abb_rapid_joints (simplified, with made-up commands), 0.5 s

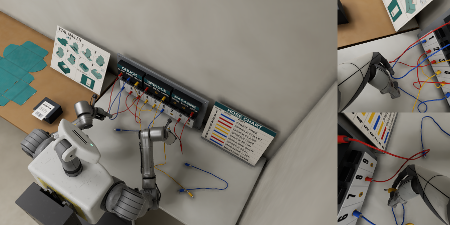R joints 20 4 -27 106 -6 -98 141, 642 -99 89, 58 52 -62, 6 -79 -60, 1, tips 18 38 122, 20 62 124, 7 49 67, -11 47 60. L joints 4 28 -19 138 22 -98 140, 514 220 130, 47 -69 -55, -18 -68 71, 12, tips 16 -31 122, 18 -71 123, 7 -47 80, -11 -44 71. Torso joints 774. Base. Camera -201 -482 1715, 49 23 -84, 53 -84 8
T_ROB_R: MoveAbsJ [20.3,3.9,-27.1,106.3,-6.5,-97.5,140.5], v10, fine, tool0;
T_ROB_R: g_MoveTo 0.9;
T_ROB_R: Set_thumb [17.7,38.3,121.9];
T_ROB_R: Set_index [20.3,62.1,124.0];
T_ROB_R: Set_middle [7.1,48.5,67.2];
T_ROB_R: Set_ring [-10.7,46.7,59.7];
T_ROB_L: MoveAbsJ [4.0,28.3,-18.9,138.2,21.6,-98.5,139.7], v10, fine, tool0;
T_ROB_L: g_MoveTo 11.9;
T_ROB_L: Set_thumb [16.4,-30.9,122.1];
T_ROB_L: Set_index [18.2,-70.6,123.3];
T_ROB_L: Set_middle [7.0,-47.2,79.8];
T_ROB_L: Set_ring [-10.6,-43.5,71.1];
Set_torso [774.3];
Set_base [0.0,0.0,0.0];

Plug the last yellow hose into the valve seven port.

T_ROB_R: MoveAbsJ [23.0,0.5,-18.3,98.3,10.8,-84.9,146.7], v150, fine, tool0;
T_ROB_R: g_MoveTo 0.0;
T_ROB_R: Set_thumb [18.6,51.6,116.9];
T_ROB_R: Set_index [21.3,47.6,116.5];
T_ROB_R: Set_middle [7.1,48.4,67.6];
T_ROB_R: Set_ring [-10.7,46.5,60.1];
T_ROB_L: MoveAbsJ [4.0,28.3,-18.9,138.1,21.6,-98.4,139.7], v10, fine, tool0;
T_ROB_L: Set_thumb [16.1,-30.6,122.0];
T_ROB_L: Set_index [17.5,-70.7,123.7];
T_ROB_L: Set_middle [7.0,-47.3,80.0];
T_ROB_L: Set_ring [-10.7,-43.9,71.4];
Set_base [0.2,0.0,0.0];
